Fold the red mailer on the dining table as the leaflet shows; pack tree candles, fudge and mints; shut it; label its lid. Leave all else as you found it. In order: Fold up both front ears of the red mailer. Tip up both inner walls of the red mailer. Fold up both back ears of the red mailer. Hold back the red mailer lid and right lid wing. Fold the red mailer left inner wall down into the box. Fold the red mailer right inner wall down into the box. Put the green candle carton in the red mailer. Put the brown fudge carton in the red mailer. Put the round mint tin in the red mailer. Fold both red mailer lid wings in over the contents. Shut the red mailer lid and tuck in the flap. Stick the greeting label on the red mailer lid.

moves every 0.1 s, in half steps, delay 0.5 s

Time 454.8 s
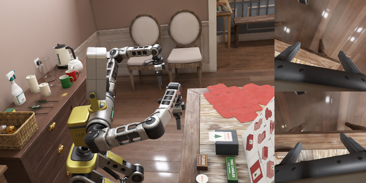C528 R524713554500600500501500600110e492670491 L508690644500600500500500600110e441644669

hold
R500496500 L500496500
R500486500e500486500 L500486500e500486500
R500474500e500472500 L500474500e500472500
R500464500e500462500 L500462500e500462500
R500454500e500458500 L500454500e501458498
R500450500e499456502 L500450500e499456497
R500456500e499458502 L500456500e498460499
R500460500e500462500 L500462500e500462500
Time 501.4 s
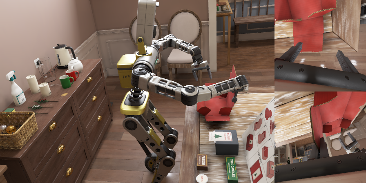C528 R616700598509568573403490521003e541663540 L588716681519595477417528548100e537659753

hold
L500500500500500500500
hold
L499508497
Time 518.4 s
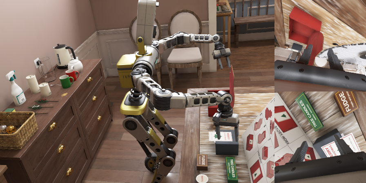C528 R579713503503598478412513546076e506647510 L624691664505575434600499506044e557653739

hold
hold
hold
hold
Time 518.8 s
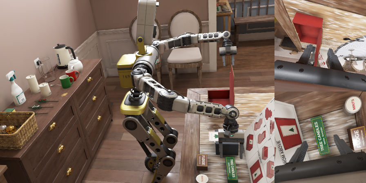C528 R576723482493595468403500522076e511650512 L628688663488574434597497478044e567653725

hold
R502500501
hold
hold
R500506500
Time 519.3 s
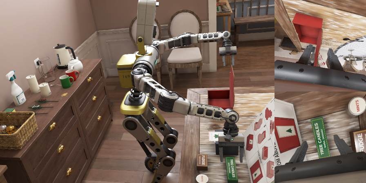C528 R576725482493594467402500521076e512652513 L628688663488575434598496479044e567653725

R502526501
R502550501
R502560501
R502556501
R502534501
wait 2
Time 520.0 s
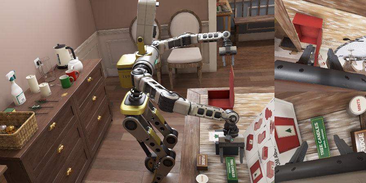C528 R576727482494594467402500521076e513653513 L628688663488574434598496479044e567653725

R499500502500500500465
R500500500
hold
hold
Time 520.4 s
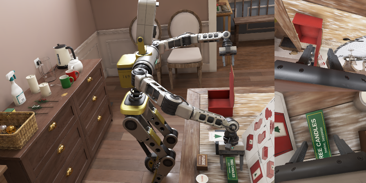C528 R577739482493594467402500521076e516658515 L628688663488575434598496479044e567653725

hold
hold
R500446500500500500496e488470490
R499392504e479444481
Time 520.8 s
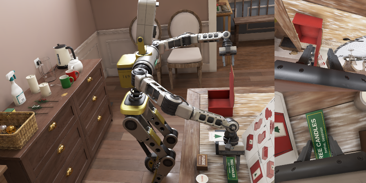C528 R577739482493594467402500521043e516658515 L628688663488575434598496479044e567653725

R502374523
R506394549
R512434584
R515472613
R516492625e529490514
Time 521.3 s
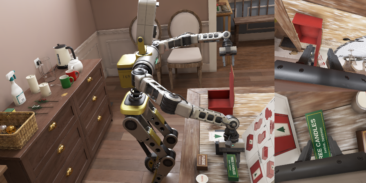C528 R577731482494594467402501520044e515656514 L628688663488575434598497479044e567653725

R518498626e537490520
R516500628e547496526
R516502628e553498532
R516500628e556498539
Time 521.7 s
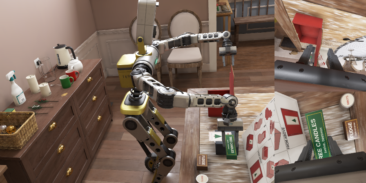C528 R578712496494594467402501521044e511646512 L628688663488574434598496479044e567653725

R516500628 Le499494502
R516500625
R518500626
R516502625500502500500
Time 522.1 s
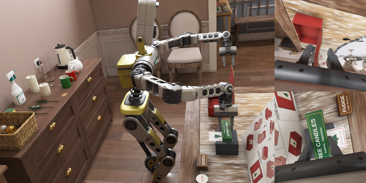C528 R582711524493594467402500521044e518645516 L628688663488575434598496479044e567653725

R518498626
R516498625
R515500627
R516500628e543502598
